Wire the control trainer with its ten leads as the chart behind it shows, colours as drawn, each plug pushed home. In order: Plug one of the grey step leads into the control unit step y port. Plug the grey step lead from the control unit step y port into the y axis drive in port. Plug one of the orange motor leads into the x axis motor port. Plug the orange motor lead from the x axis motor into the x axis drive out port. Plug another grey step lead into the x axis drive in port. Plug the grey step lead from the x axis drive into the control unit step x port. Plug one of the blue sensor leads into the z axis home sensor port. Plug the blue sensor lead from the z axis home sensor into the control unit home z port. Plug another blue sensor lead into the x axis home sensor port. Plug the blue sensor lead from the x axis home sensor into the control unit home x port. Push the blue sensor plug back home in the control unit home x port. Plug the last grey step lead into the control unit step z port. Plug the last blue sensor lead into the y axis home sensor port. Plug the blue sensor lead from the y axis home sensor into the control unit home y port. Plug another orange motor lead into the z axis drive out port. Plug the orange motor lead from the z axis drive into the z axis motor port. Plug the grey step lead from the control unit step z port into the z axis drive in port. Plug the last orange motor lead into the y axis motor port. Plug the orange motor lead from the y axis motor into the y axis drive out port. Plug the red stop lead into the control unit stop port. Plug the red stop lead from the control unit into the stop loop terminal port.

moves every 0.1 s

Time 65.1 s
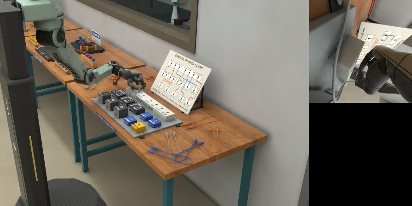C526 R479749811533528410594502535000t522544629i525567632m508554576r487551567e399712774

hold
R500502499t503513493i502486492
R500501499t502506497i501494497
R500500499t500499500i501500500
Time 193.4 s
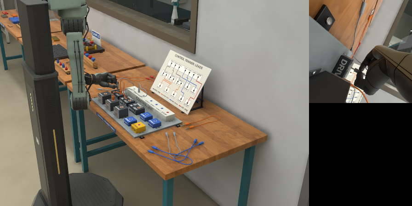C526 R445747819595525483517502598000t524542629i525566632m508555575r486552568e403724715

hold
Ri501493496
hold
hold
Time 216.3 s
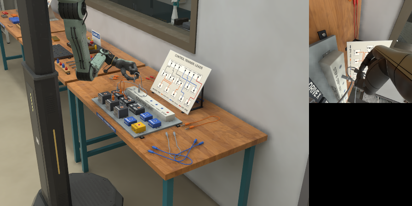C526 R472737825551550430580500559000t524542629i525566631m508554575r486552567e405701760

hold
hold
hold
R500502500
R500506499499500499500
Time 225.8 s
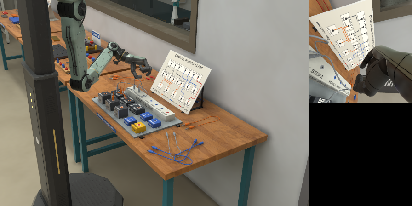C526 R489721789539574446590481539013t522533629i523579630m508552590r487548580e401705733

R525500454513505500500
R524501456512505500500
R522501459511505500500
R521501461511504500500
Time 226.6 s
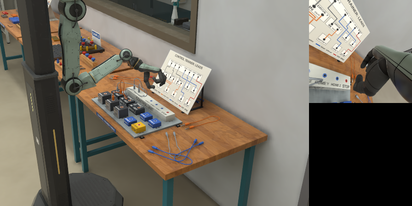C526 R509722755530591470595474517013t522533629i523579630m508552590r487548580e391705725

R521504462510504500500
R521505461511505500500
R522506461511505500500
R523506460511505501500
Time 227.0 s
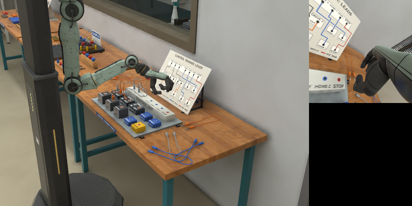C526 R518725738528595484596473507013t522533629i523579630m508552590r487548580e393705729

R523507457511505501500
R524508455512506501500
R525509454513506501500
R525511454513506501500
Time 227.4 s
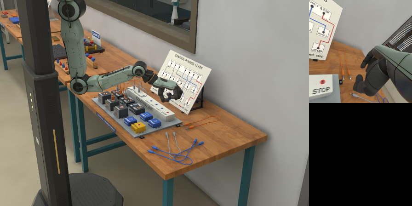C526 R529728720525597501597475494013t522533629i523579630m508552590r487548580e404705729

R525513453513506501500
R525514453513506501500
R525515454513506500500
R525517455514507500500
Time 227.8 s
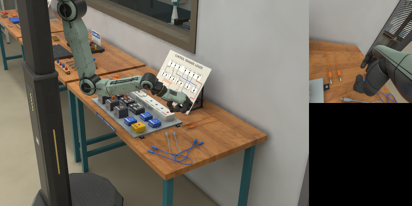C526 R541734700524595519596480481013t522533629i523579630m508552590r487548580e419703722

R523521458514507501500
R521524461513506501500
R519526466511505501500
R516528471509505501500
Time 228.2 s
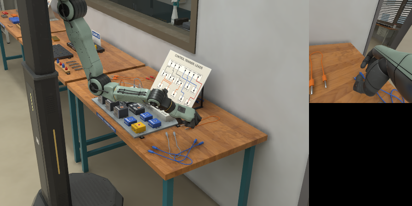C526 R550744683524590537594487470013t522533629i523579630m508552590r487548580e432698711

R513529477508504501500
R509528483506503500500
R506523489503503500500
R503516495
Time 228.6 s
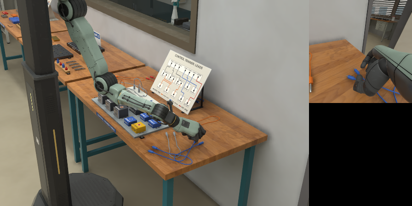C526 R555755675526586545593491464013t522533629i523579630m508552590r487548580e441693703

R502509499
R501505500500500500500
hold
hold
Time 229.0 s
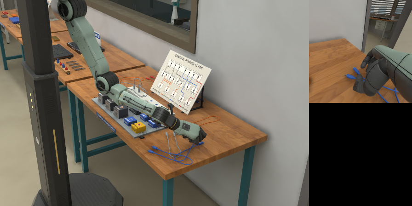C526 R556758675526585545593491464013t522533629i523579630m508552590r487548580e442692702

hold
hold
hold
R501503503t500503500i500497500
R502507506t500501499i500498499m500500499
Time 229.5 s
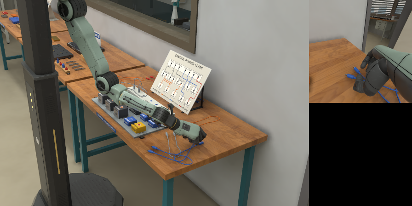C526 R556759676526586545593491464011t522535629i523578630m508552590r487548580e442692702

R503510510t500505498i501494498m500500497r500500497
R504512512499501500500t500501500i500499500m500501500r500500501
R503514513t500501500i500498500m500500501r500500501
R503514511500501500500t501505498i501495498m500500498r500500498
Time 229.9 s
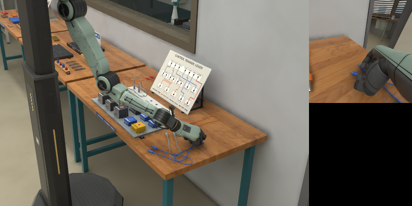C526 R557764681526586544592491463007t522537628i524575630m508552589r487548580e443692704

R502512506t500499500i500500501m500500501r499500500
R501509503t500498501i500503501r500500501
R499506502i499504502
R496504502
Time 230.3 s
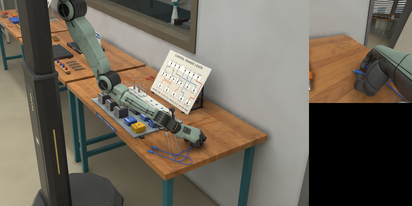C526 R558767682526586544592491462008t522537628i524575630m508552590r486548580e444691704

R494505503
R493505503
R492506503
R492506503
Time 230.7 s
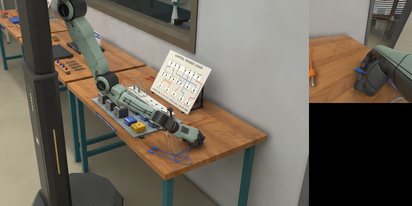C526 R555768683527586544592490463009t523536629i524577631m508552590r487548580e442693705

R493507503
R495506502
Ri499499500
R498505500
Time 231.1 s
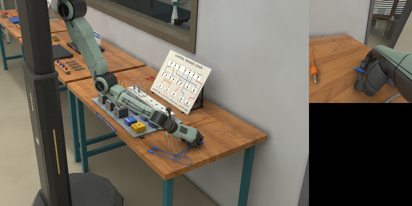C526 R554768684527586544592490463009t523536629i524576630m508552590r487548580e440694706

hold
hold
hold
Rt498499501
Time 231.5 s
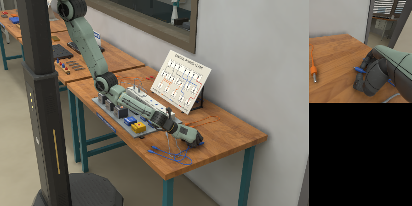C526 R554769683526586544592491462008t524537628i523576631m508552590r487549580e440694706

R499503501
Rt498501501i500497500
Rt498504501i500495500
Ri501495500
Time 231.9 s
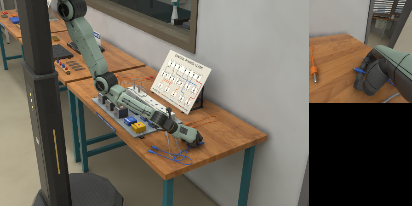C526 R554768684526586544592491462004t524539628i524572631m508552590r487549580e440694706

Ri501495500
Ri501495500
Rt498502501i500495500
Rt499498500i500499499
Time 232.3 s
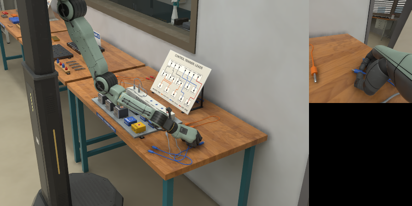C526 R554768683526586544592491462000t523541629i524568631m508552590r487549580e440694706

Rt499502499i500497498m500500498r500500498
Rt499503499i501495498m500499496r500500496
hold
Rm500500496r500500496
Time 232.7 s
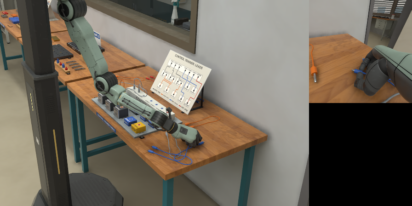C526 R554769684526586544592491462000t524541628i525567631m508552586r487549576e440694706

Rt499504499m500500496r500500497
Rm500500496r500500497
Rm500500496r500501497
hold
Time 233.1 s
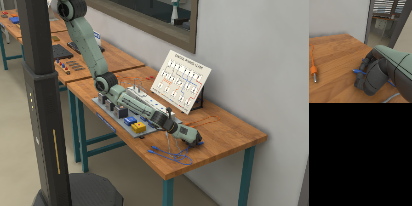C526 R554769684526586544592491462000t524541628i525567631m508552581r487549572e440694706

Rt499506498i501494497m500501497r500501498
R499501501t500509496i502491495r500501498
R499499501t500511495i502489494m500501498r500501498
R500497500t500511495m500501498r500501498
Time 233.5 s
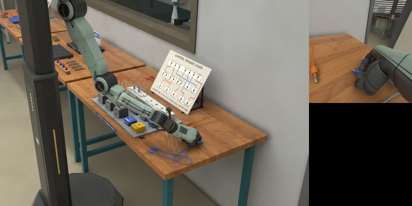C526 R554768684526586544592492462000t523541628i525566631m508553578r487551570e440694706

R500494500t500510496i501491495m500501498r500501498
R499491500t500506498i501494497m500501498
R499490500r500501499
R500489500
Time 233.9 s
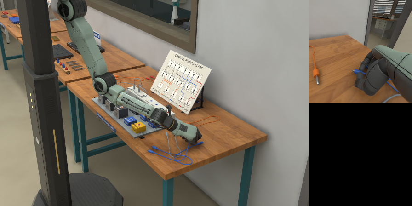C526 R553764684526586544592491462000t523541629i525566631m508554576r487552568e438695707

R501490500
R501493500
R500495500
hold
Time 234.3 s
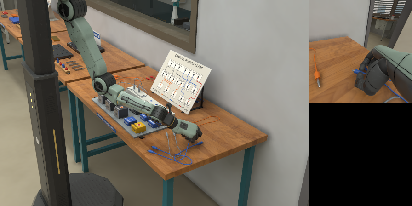C526 R554762684526586544592491462000t523541629i525566631m508554576r487552568e438695708

R500499500
R500499500
hold
hold
R500497501500500499500
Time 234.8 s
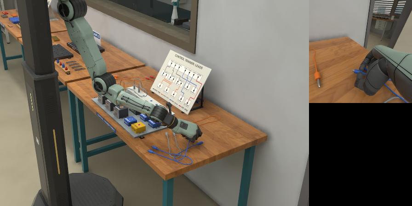C526 R554761684526586544592491462000t523541629i525566631m508554576r487552568e437695708

R500493501499500498500
R500487502498499497500
R501482503497499496500
R503475504496498495500
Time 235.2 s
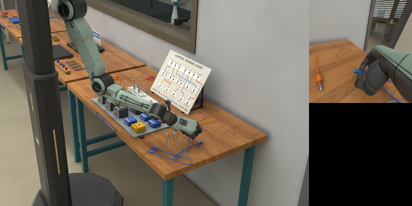C526 R554756684530586542592486463000t523541629i525566631m508554576r487552568e435697709

R503469506496497494500
R505462507496497493500
R507457507495496492500t500507497
R508452507494494492500t500508496i501492496
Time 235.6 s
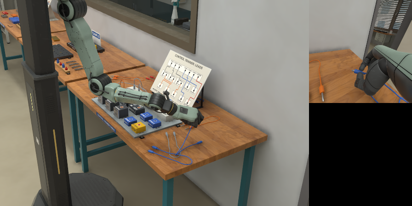C526 R556742686536585538592476468000t523541629i525566631m508554576r487552568e432699712

R510449506494494493500t501509496i502491496
R511448505495493494500t501510496i502490495
R512448505495492495500t501511495i502489494
R512448503494493496500t501512494
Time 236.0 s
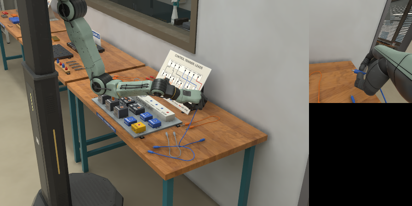C526 R561717689541585533591463482000t523541629i525566631m508554576r487552568e435697711

R511448502494493496500
R510448501494493497500t501509496i502492495
R509447499493494497500t500507497i501493496
R507447498492494497500t500509496i501492495
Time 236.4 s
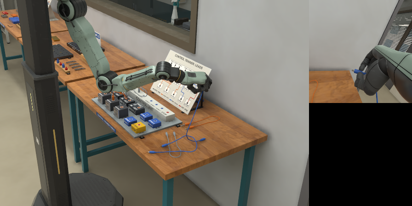C526 R566693689543586528590457494000t523541629i525566631m508554576r487552568e444692707

R504447498493494497500t500506497i501495497
R503447498493495497500
R502447498492496496500i501494496
R501450499493496496500i501494497
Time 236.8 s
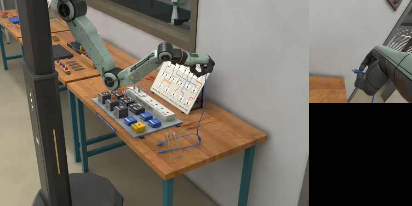C526 R567670688546586521587452507000t523541629i525566631m508554576r487552568e453685702

R501453500494497496500
R501459499494497497500
R500465500495498497500
R500472500496499497500
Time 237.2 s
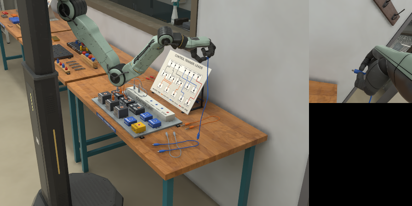C526 R568652687550585515584448515000t523541629i525566631m508554576r487552568e460679698

R500478500497499498500
R500485500498499499500
R499492500499499499500
R500496500
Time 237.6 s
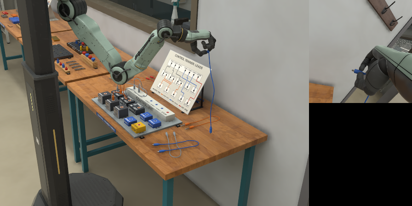C526 R568645687551585513583447518000t523541629i525566631m508554576r487552568e463676697

R500498500
R500499500
hold
hold
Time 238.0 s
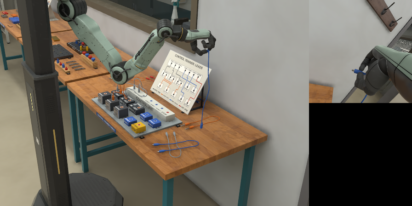C526 R568644687552585513583447518000t523541629i525566631m508554576r487552568e463676696

hold
hold
hold
hold
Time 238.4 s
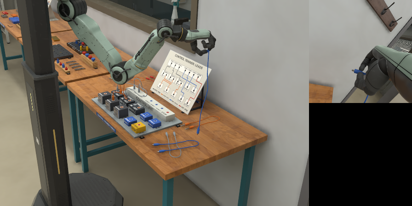C526 R568644687552585513583447518000t523541629i525566631m508554576r487552568e463676696

hold
hold
hold
hold
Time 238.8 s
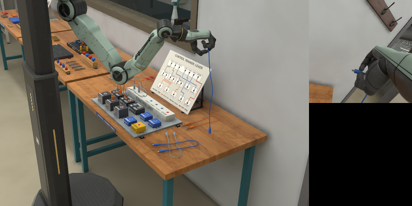C526 R568644687552585513583447518000t523541629i525566631m508554576r487552568e463676696

hold
hold
hold
hold
